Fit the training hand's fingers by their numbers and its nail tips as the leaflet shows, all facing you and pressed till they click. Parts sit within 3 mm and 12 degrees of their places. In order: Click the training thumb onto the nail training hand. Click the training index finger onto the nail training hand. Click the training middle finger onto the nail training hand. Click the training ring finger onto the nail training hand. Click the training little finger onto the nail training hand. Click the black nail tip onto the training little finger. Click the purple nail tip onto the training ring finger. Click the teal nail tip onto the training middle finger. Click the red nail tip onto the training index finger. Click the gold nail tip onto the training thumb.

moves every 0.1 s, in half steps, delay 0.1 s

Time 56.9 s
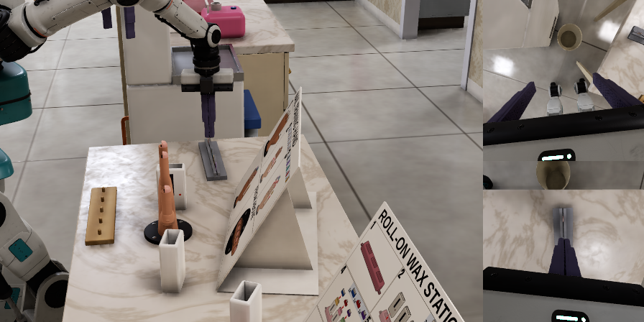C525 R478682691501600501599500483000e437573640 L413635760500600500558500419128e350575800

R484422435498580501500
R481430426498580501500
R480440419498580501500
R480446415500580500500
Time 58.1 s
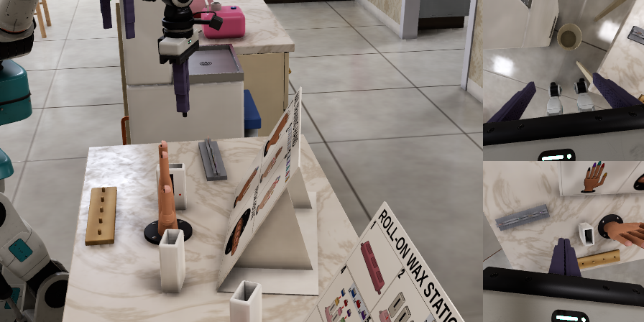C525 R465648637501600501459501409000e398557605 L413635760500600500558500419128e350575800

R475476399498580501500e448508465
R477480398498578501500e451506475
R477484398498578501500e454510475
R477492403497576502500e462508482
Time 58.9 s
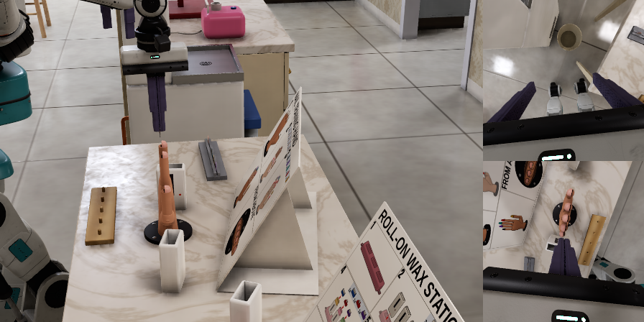C525 R457647602500600501401500486000e385560596 L413635760500600500558500419128e350575800

R499514498
hold
hold
hold
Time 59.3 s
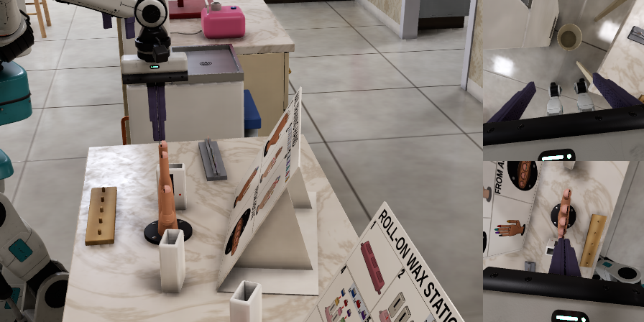C525 R457649602500600500401500487000e385560596 L413635760500600500558500419128e350575800

R501506502
R501512502
R501514502
R503512501
R503512501
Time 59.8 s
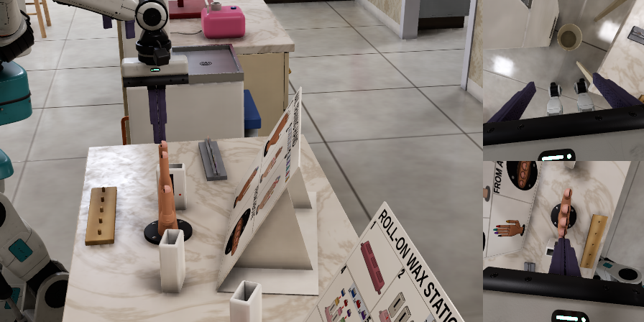C525 R457652602500600500401500487000e386561596 L413635760500600500558500419128e350575800

R503512501
R500508500
R500504500
hold
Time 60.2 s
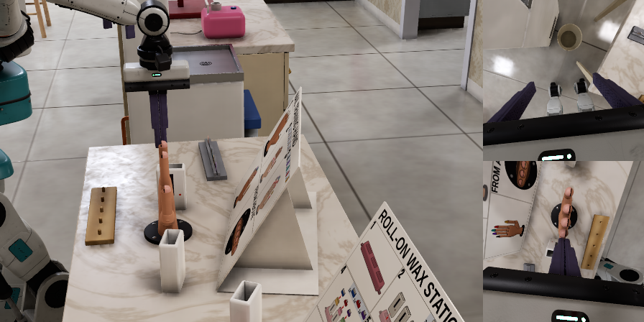C525 R458654602500600500401500487000e387561596 L413635760500600500558500419128e350575800

hold
R500504500
R500508500
R500510500
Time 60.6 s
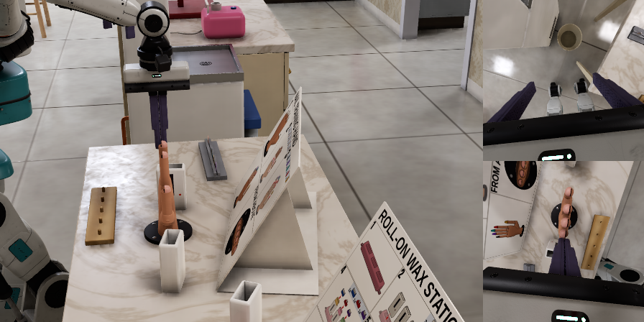C525 R458654602500600500401500487000e387561596 L413635760500600500558500419128e350575800

R497514499
R497518499
R500522500
R500520500
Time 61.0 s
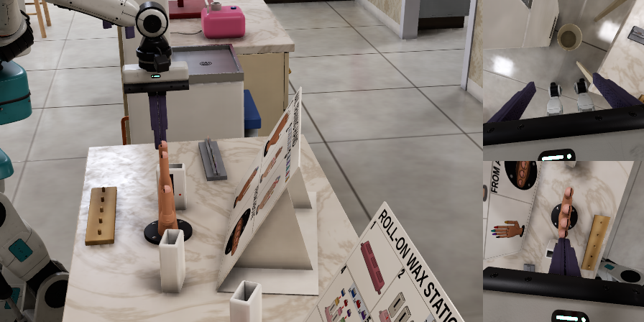C525 R458654602501600500401501487000e387561596 L413635760500600500558500419128e350575800

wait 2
R500512500
R500504500
R500500500
R500496500
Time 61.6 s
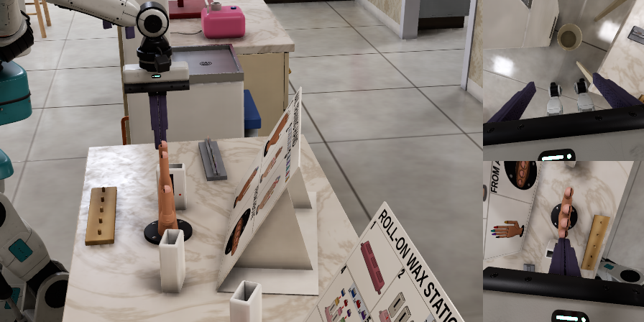C525 R458654602500600500401500487000e387561596 L413635760500600500558500419128e350575800

hold
hold
R500498500
R501500502500500500530
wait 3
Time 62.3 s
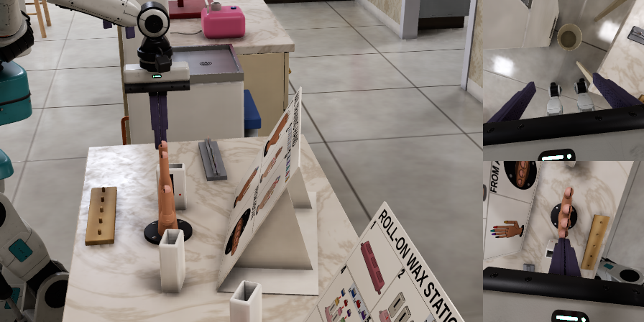C525 R458654602500600500401500487001e387561596 L413635760500600500558500419128e350575800

R500502500
hold
hold
hold
R500484500
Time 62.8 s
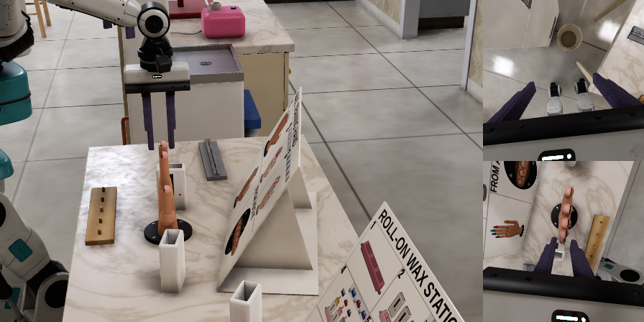C525 R458655603500600500401500487030e387561596 L413635760500600500558500419128e350575800

R501470502500494500500
R506460515500470500500
R516460532500444500500
R526480559500420500500
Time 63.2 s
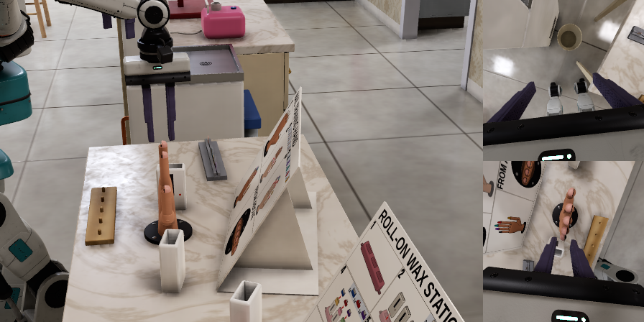C525 R459648605500600500404500472030e387561596 L413635760500600500558500419128e350575800

R537504582500404500500
R540520592500400500500
R540526592500400500500
R539532590500398500500
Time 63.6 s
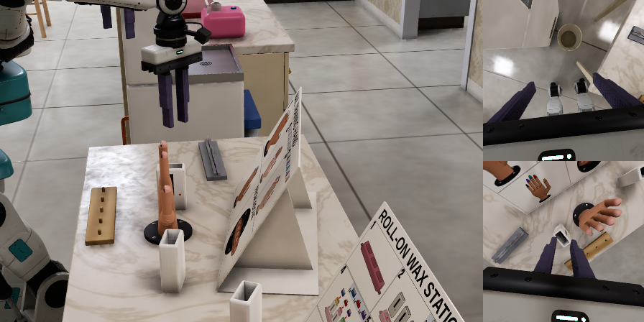C525 R466649622500600500447500416030e400569595 L414635760500600500558500419128e350575800

R540538588502400499500
R536540581502406499500
R534542573502412499500
R532546569502414499500e555520536
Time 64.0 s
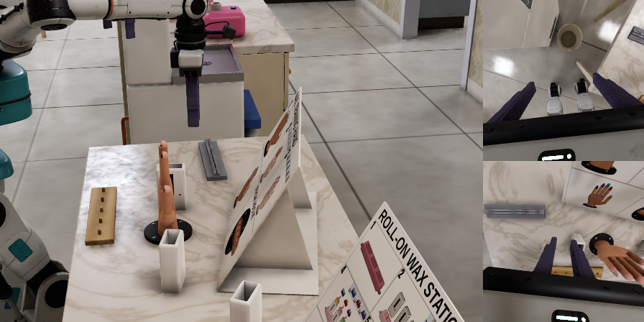C525 R475657641500600499518500402030e416582599 L414635760500600500558500419128e350575800

R531554567502410499500e549490550
R530564566501406497500
R529576560501402497500
R522580547502400499500
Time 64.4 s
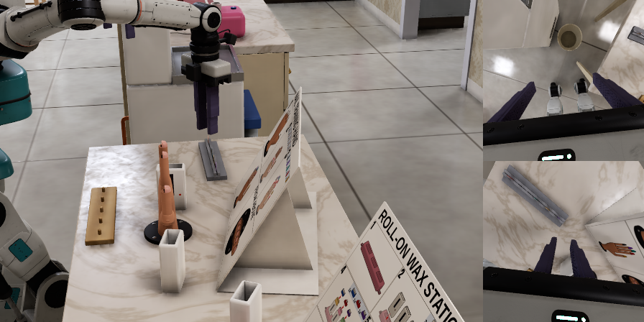C525 R481670655500600499577499436030e427581611 L413635760500600500558500419128e350575800

R516576532502398499500
R511562519503408498500
R505544509502430499500
R502526503502456499500
